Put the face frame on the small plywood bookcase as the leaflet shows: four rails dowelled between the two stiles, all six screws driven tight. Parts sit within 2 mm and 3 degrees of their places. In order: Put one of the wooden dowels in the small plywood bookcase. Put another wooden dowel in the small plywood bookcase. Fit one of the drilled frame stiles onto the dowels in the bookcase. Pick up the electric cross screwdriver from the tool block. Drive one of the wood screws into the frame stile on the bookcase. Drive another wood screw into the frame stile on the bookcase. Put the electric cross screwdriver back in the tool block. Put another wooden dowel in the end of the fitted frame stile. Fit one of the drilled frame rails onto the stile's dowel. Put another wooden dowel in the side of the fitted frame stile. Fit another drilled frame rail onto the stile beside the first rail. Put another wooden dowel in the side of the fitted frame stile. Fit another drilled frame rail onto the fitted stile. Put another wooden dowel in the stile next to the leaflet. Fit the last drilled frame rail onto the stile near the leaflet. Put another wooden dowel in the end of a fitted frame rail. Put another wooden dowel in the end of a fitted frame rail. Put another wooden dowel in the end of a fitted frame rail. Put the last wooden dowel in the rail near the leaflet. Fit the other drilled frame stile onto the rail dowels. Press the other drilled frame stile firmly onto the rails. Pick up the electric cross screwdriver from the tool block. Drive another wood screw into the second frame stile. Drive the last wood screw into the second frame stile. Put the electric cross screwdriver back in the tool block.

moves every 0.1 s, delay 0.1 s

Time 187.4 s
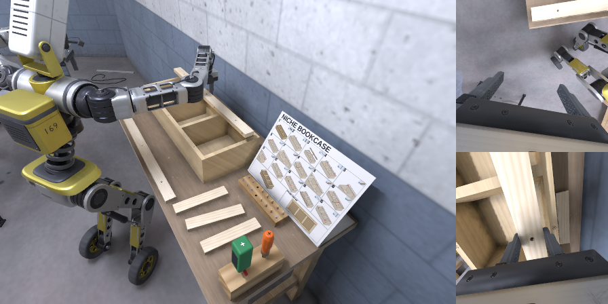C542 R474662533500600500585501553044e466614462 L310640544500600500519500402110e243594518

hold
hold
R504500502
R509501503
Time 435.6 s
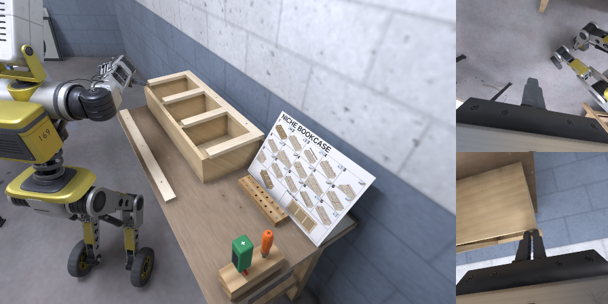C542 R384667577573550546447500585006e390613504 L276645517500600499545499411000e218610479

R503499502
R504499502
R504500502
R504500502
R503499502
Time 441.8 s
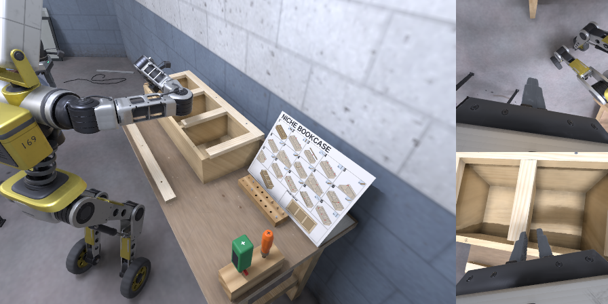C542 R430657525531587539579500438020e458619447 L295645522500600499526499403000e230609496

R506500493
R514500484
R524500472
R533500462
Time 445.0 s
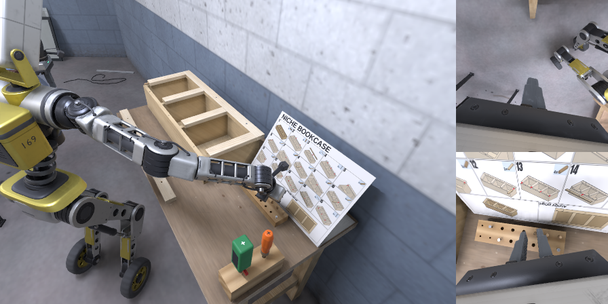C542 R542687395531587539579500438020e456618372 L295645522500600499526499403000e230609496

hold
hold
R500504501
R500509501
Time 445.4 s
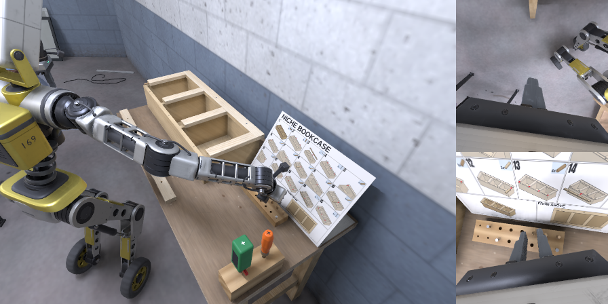C542 R542687395531587539579500438020e456618372 L295645522500600499526499403000e230609496

R501512501
R501513500
R500512500
R500510500
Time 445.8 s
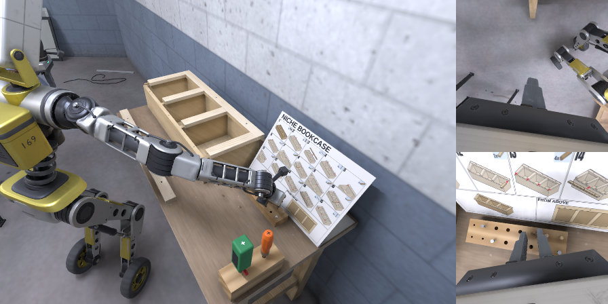C542 R542692395531587539579500438020e457620375 L295645522500600499526499403000e230609496

R500507500e500509502
R500505500e498510500
hold
R500501500
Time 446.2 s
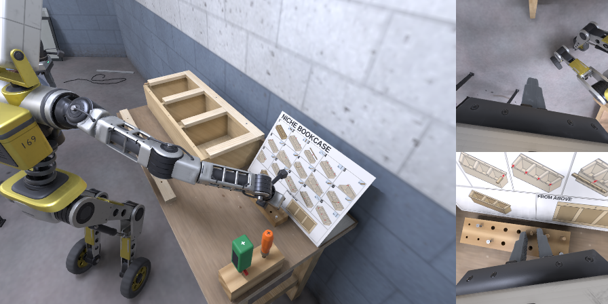C542 R542695395531587539579500438020e457624376 L295645522500600499526499403000e230609496

hold
hold
R500500500500500500480
hold
hold
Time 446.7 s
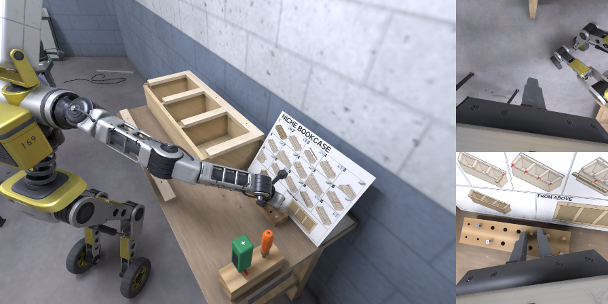C542 R542695396531587539579500438009e457624376 L295645522500600499526499403000e230609496

hold
R500499500
R500495500
R500491500
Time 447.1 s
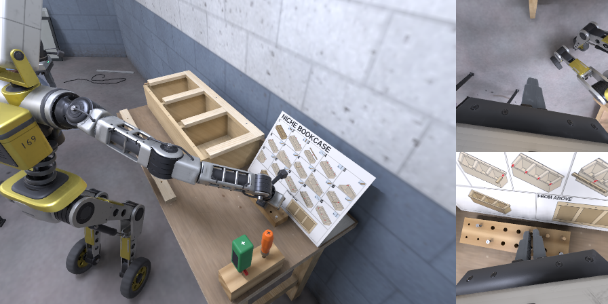C542 R542695396531587539579500438006e457623375 L295645522500600499526499403000e230609496

R500483500
R499476500
R495472505500498498500
R490470511499494496500
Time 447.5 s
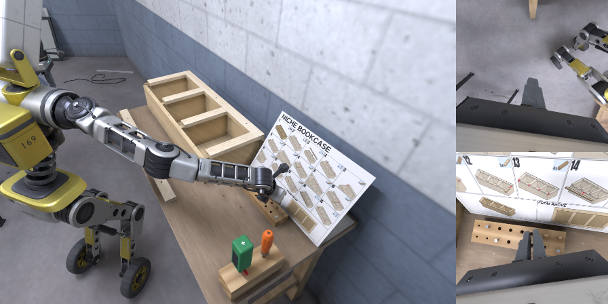C542 R542687396531587539579499438006e456620372 L295645522500600499526499403000e230609496

R483468519497489493500
R476467527495485489500
R470465533494482487500
R466464538494480486500
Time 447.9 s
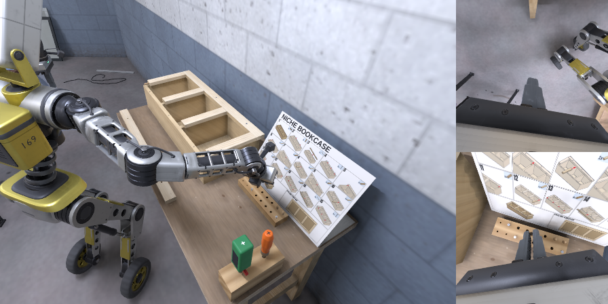C542 R533673405536585539587485454006e448614361 L295645522500600499526499403000e230609496

R464466540493479485500
R464468540492479485500
R462476542491480485500
R460485544491480485500e495492497
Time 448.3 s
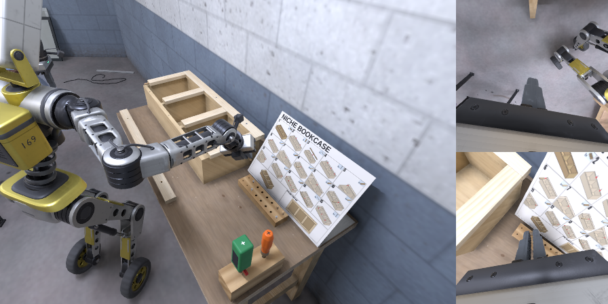C542 R518658422542581541590460485006e440608353 L295645522500600499526499403000e230609496

R458492545491480485500e500496501
R458497546490481485500e506496505
R457499547490481485500e512496510
R457500546489481485500e518501515
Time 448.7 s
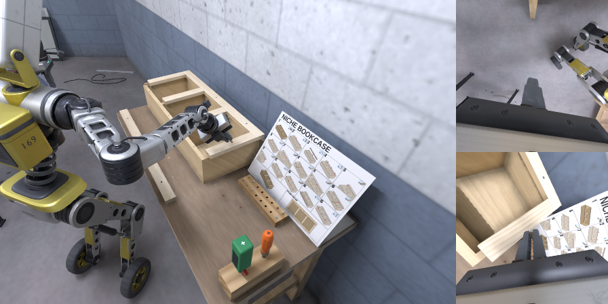C542 R497655444549576543576438522006e441604355 L295645522500600499526499403000e230610496

R458499546489482485500e525503523
R458499546489482484500e530504532
R457500546488483484500e535507542
R457499546487483484500e537511553
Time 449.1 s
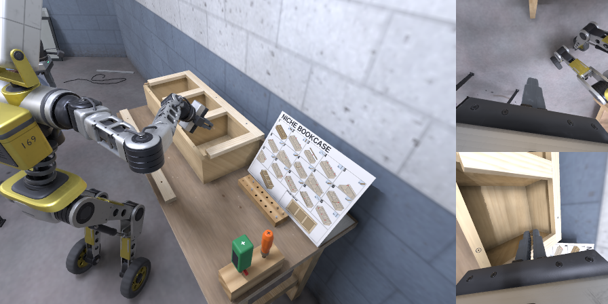C542 R480654461554571544553430548006e450605363 L295645522500600499526499403000e230609496

R458499546487483484500
R458499546487484484500
R457499546487484484500
R457499546486484484500
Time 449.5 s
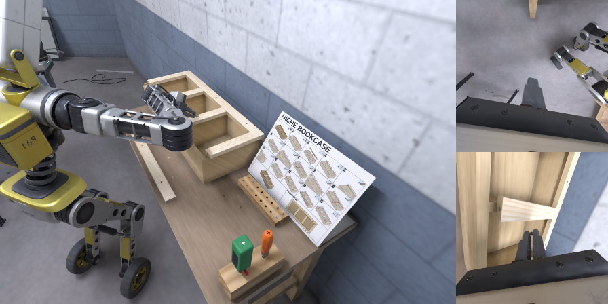C542 R461654482560566545521433571006e464612391 L295645522500600499526499403000e230609496

R457499545485485484500e500515588
R457499546485485483500e489508587
R457500546485485483500
R457503545485486484500
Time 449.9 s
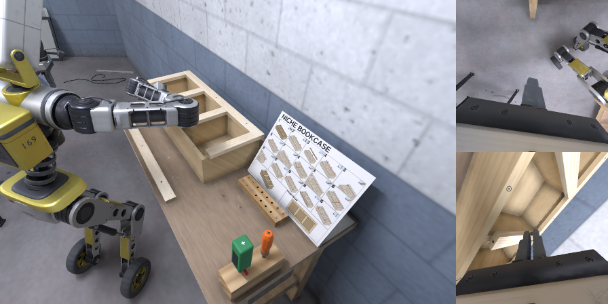C542 R440654504566560545484453587006e462619437 L295645522500600499526499403000e230610496

R457506545485486484500
R456508545484486484500
R457508545484487484500
R460508543485488485500
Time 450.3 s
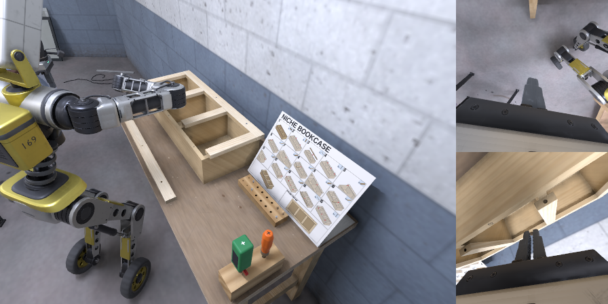C542 R424656521571554545460478589006e450620458 L295645522500600499526500403000e230610496

R468507533488490489500
R478504522492493493500
R489502511496496496500
R496501504
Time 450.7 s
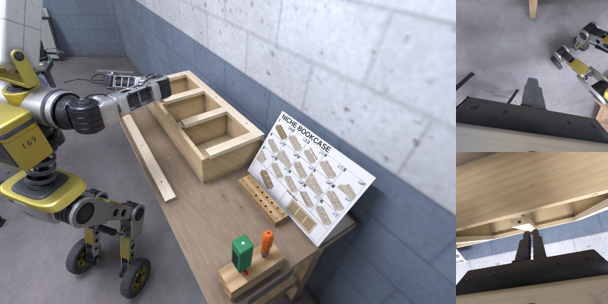C542 R411658534574550545448500585006e432619474 L295645522500600499526499403000e230610496

hold
hold
hold
B493500500
B480500500
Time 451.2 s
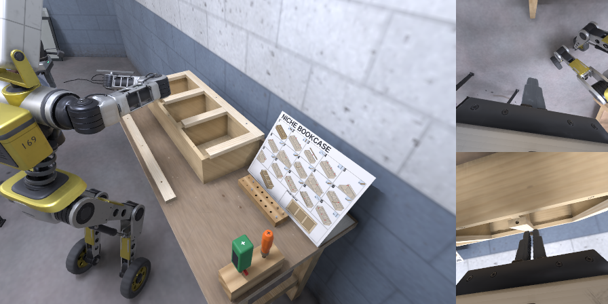C542 R411659534574550546447500585006e432619474 L295645522500600499526499403000e230610496

B469500500
B468500500
B479500500
hold
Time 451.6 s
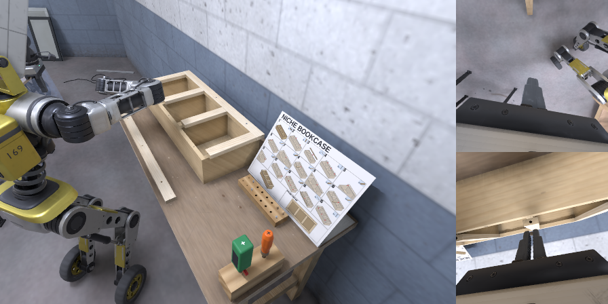C542 R407658522574549546447500585006e429619464 L290645510500600500526500403000e227610486

hold
hold
hold
hold
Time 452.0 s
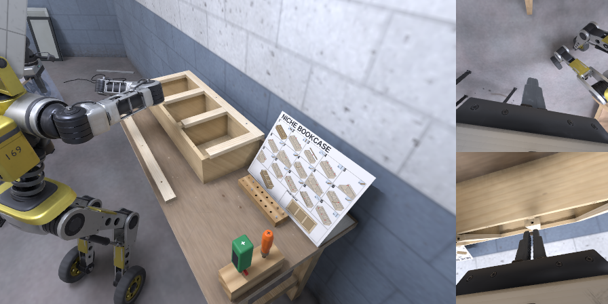C542 R407659522574550546447500585006e428619462 L290645510500600499526499403000e226610484

hold
R501505501
R502510501
R504515503
R506515505
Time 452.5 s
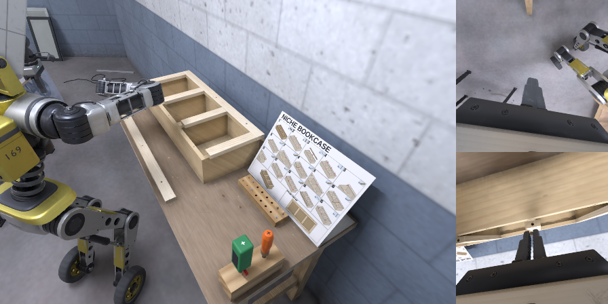C542 R407661523574550546447500585006e428620462 L290645510500600499526499403000e226610484

R508511505
R509506505
R507502504
R504500502
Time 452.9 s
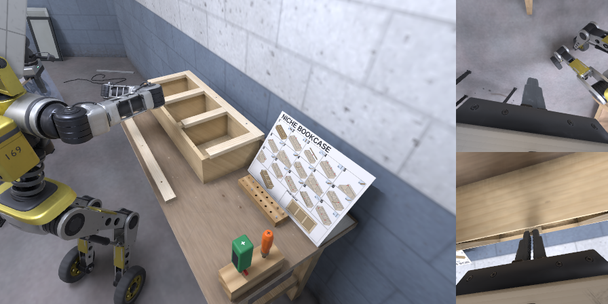C542 R410666525574550546447500585006e429622461 L290645510500600499526499403000e226610484

hold
hold
hold
R502501502
R504503503
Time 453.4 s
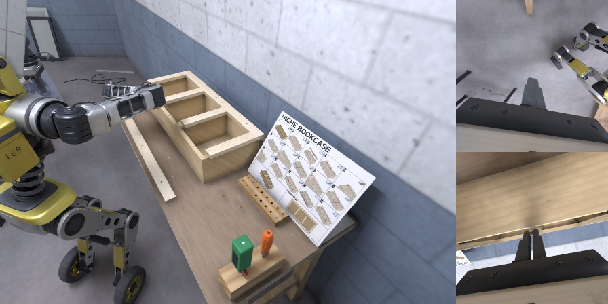C542 R411666525574550546447500585006e429622461 L290645510500600499526499403000e226610484

R506504504
R507503504
R506502504499499501500
R505501503
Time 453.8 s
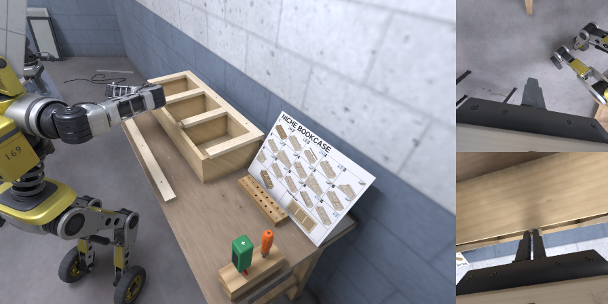C542 R414667527574550546447500585006e430622461 L290645510500600499526499403000e226610484

R504499503500500500500
hold
hold
R502500501
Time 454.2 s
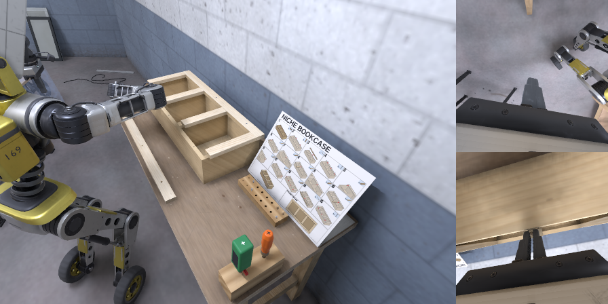C542 R415667528573551546447500585006e430622460 L290645510500600499526499403000e226610484

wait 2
R503501502
R504500503
R504500503
hold
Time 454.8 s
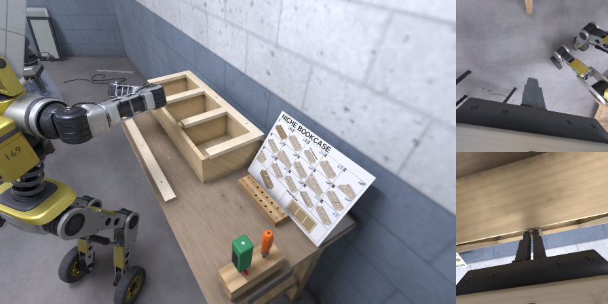C542 R415667528573551546447500585006e431622460 L290645510500600499526499403000e226610484

R502500501
R501501500
R499501499
R498501499
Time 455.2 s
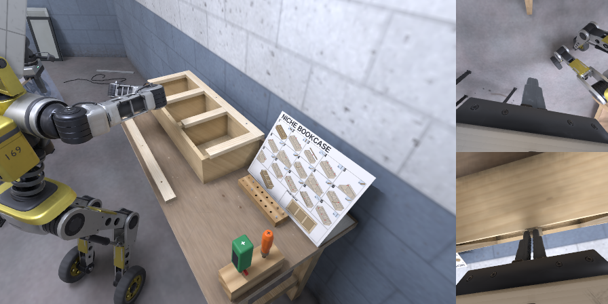C542 R416667528573550546447500585006e431622460 L290645510500600499526499403000e226610484

hold
hold
R498501499500500500515
R498501499500500500514
hold
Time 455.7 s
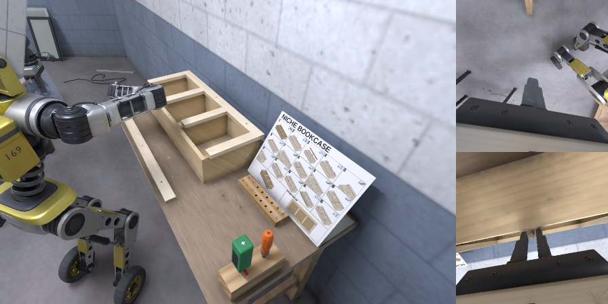C542 R415667528574550546447500585021e430622460 L290645510500600499526499403000e226610484

hold
R499499500
R496496498
R493492496
